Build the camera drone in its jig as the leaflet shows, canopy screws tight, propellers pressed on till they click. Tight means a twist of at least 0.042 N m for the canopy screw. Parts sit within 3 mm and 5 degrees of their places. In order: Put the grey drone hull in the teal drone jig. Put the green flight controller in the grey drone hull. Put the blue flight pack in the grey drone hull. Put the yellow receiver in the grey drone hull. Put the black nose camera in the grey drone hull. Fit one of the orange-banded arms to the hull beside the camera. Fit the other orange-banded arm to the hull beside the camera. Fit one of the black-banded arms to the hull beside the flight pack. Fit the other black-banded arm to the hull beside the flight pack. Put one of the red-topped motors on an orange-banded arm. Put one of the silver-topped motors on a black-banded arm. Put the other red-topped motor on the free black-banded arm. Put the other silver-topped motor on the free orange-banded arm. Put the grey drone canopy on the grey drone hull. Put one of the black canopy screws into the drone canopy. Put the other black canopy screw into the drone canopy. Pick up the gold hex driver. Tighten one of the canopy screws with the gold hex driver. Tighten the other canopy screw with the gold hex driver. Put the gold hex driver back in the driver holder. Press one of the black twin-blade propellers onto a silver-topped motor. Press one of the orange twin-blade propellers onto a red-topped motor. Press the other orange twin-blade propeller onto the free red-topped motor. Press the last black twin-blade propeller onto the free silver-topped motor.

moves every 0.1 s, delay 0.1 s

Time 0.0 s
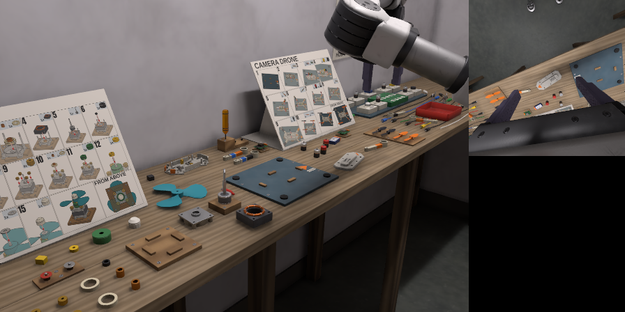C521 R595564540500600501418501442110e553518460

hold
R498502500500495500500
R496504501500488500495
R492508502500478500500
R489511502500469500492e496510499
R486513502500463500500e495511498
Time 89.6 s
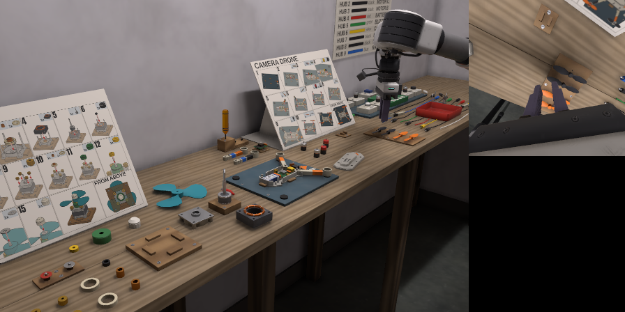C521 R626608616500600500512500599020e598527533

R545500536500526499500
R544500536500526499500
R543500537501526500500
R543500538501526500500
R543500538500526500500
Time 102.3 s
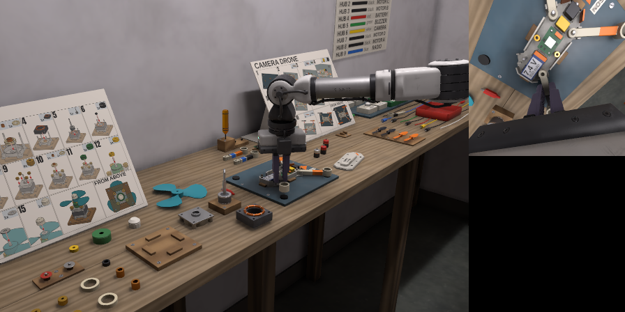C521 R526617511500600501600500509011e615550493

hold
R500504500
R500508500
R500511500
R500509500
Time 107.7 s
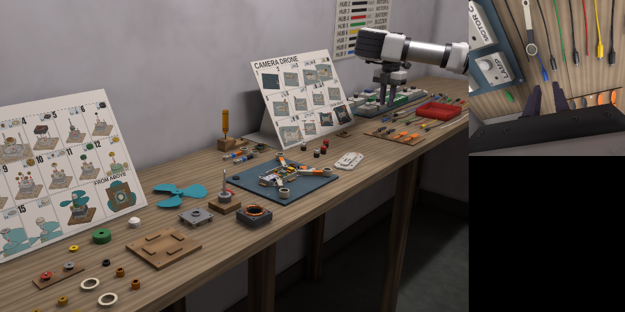C521 R646608668500600500566500425023e602542592

R533505544501508500500
R530509540501507500500
R520514527501505500500
R510517513
R502512504
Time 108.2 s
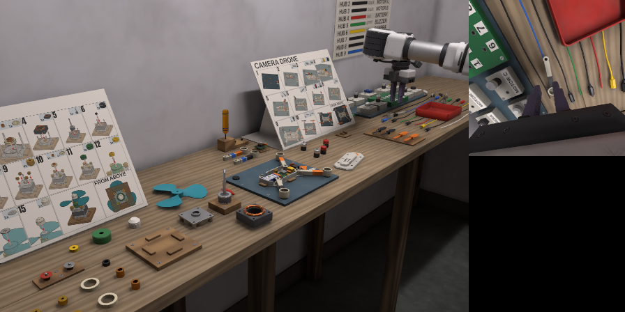C521 R660613686500600500556500417023e612546610

hold
hold
hold
hold
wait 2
R503505498
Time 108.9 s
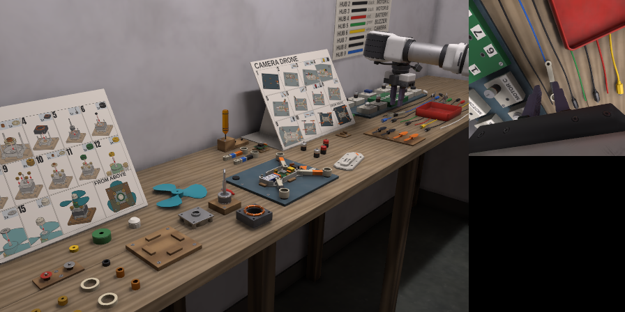C521 R660615687500600501556500417023e612547610

R506511497500501500500
R508517496
R507519497
R504517498
R501513499
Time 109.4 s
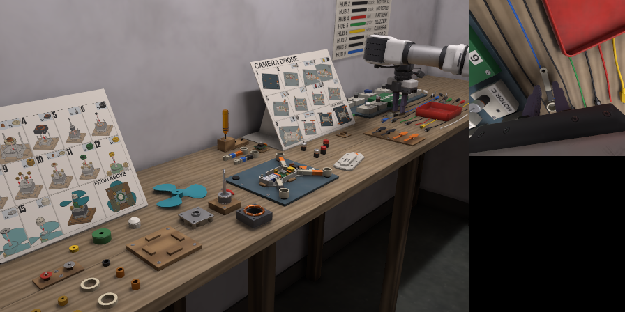C521 R663622685500600500556500417023e613550610

R500507500
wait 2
R500500499500500500485
hold
R500500500
hold
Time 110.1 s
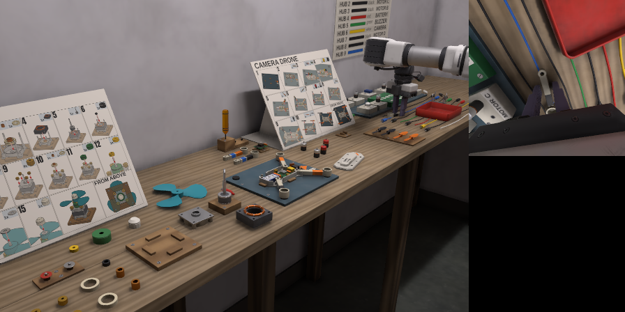C521 R663624685500600501556500417018e613552610

hold
hold
R500500500500500500497
R500500500500500500497
R500500500500500500497
R500500500500500500497
R500500500500500500504
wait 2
R500491500
R499480500
R497465497500501500500
R492456493500503500500
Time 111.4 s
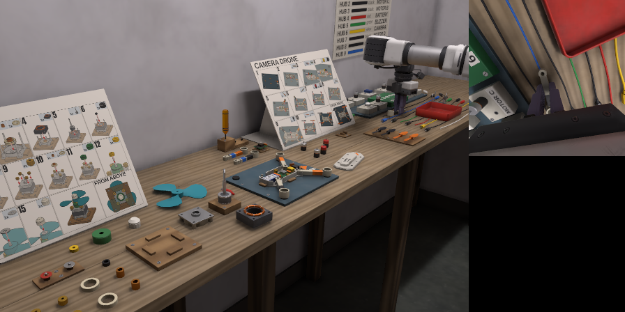C521 R663621685500600501556500417011e613550610

R478464482500507500500
R465480471499511500500
R457493464499514500500
R456498462499514500500
R456500462499514500500
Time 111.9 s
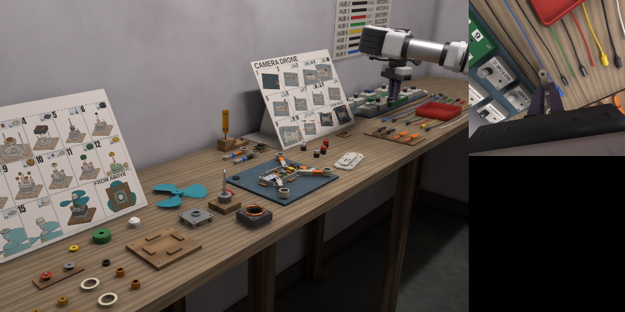C521 R650606675500600501543501410011e604542596

R456501462499514500500
R456501462499514500500
R456500462499514500500e487505451
R456500462500514500500
R456500463500514500500
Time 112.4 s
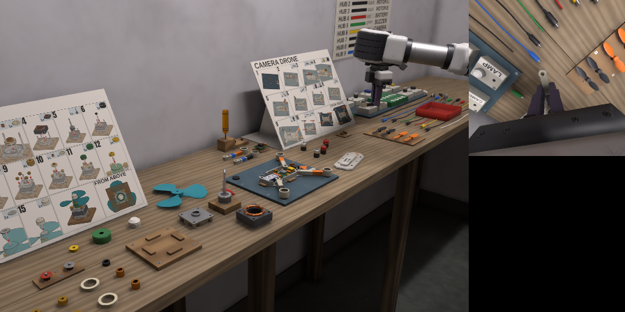C521 R627606655500600500519500402011e594542570

R457500463499514500500
R459500465499513500500
R468500473500511500500
R478500482500507500500
R490500491
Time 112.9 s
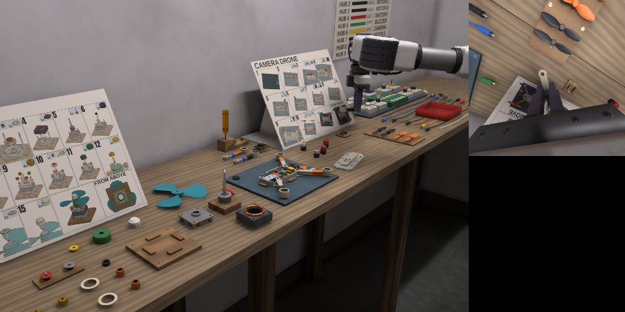C521 R606606637501600500495500400011e593544547

R496500497499501501500
hold
hold
hold
B500502500
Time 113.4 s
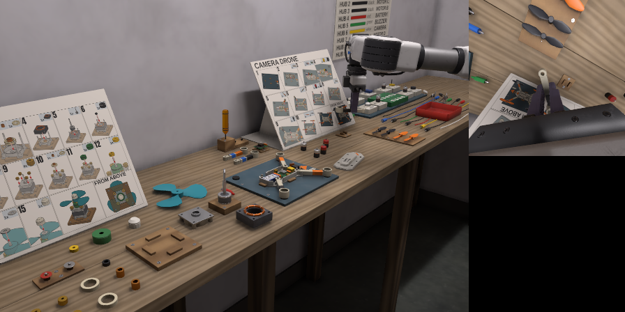C521 R603606635500600500492499400011e593543545

B499505500
B499510500
B498514500
R500500500 B498518500
B498521500
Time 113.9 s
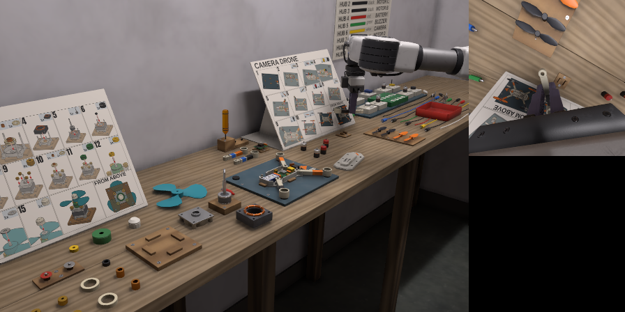C521 R601606631500600500492499400011e591543542

B497525500
B497529500
B496532500
B496534500
B496537500
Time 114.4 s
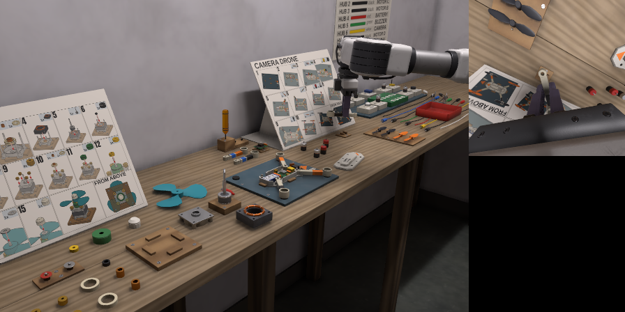C521 R592606620500600500492500400011e582543532

B496540500
B495542500
B495543500
B495544500
B495546500
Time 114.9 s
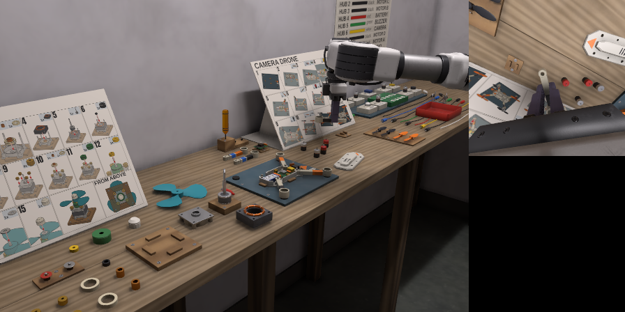C521 R577606601500600500492500400011e567543511

B495547500
B494547500
B494546500
B495546500
B495545500
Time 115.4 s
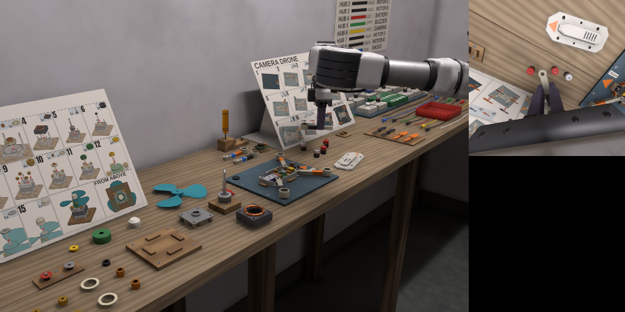C521 R564606584500600500492500400011e555543496

B495544500
B495542500
B496541500
B496539500
B496536500
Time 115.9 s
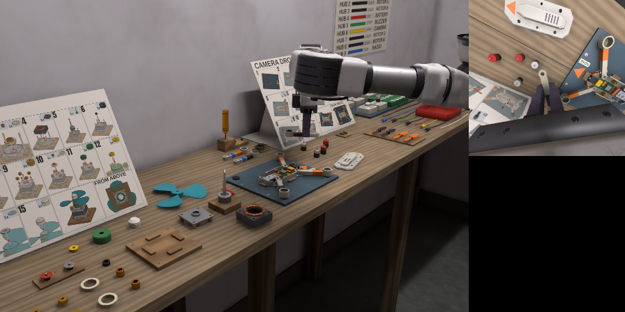C521 R550606566500600500492500400011e541543478

B496533500
B496530500
B497527500
B497523500
B498519500
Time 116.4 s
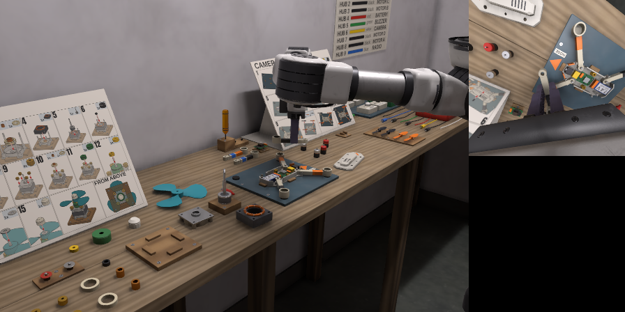C521 R540606553500600500492500400011e530543465

B498516500
B499512500
B499508500
hold
hold
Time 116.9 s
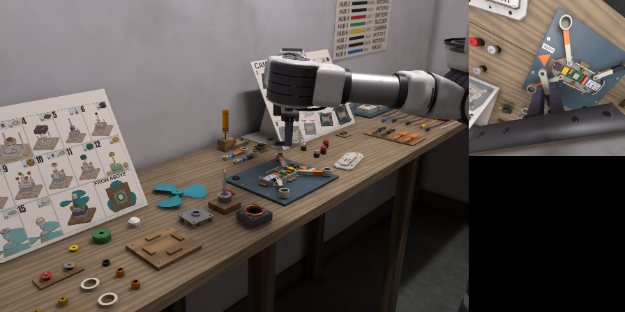C521 R536606548500600500492500400011e526543459

hold
hold
hold
R495500495
R489501490
R478501481
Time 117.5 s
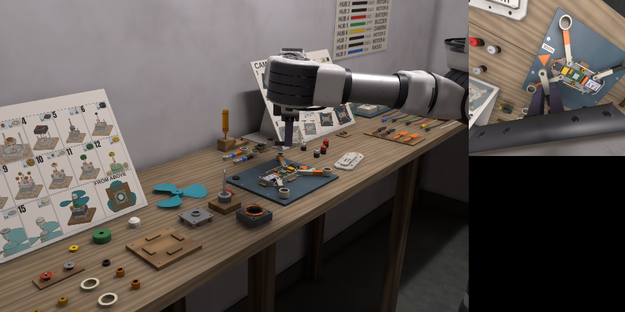C521 R535606547500600500492500400011e526543456

R470501473
R464501467
R463503467500501500500
R466509469
R471515473
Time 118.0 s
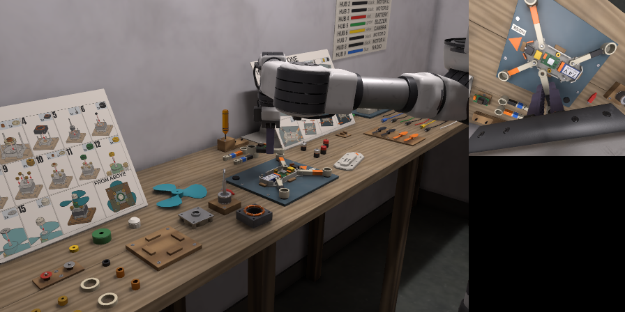C521 R520607534500600500492500400011e528544444

R482517483
R491515493
R498509498
R500504500
R500501500501500500500
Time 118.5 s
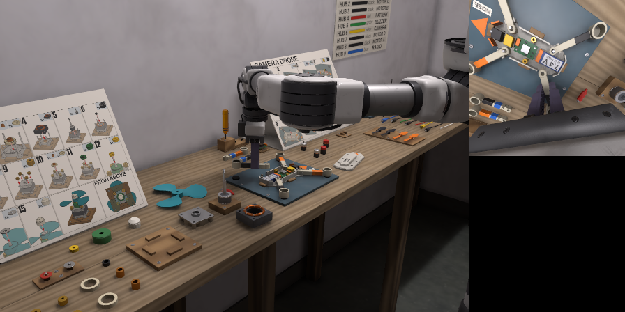C521 R512614527500600500491500400011e529547438

hold
hold
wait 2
R499501500
R499503499
R499504499
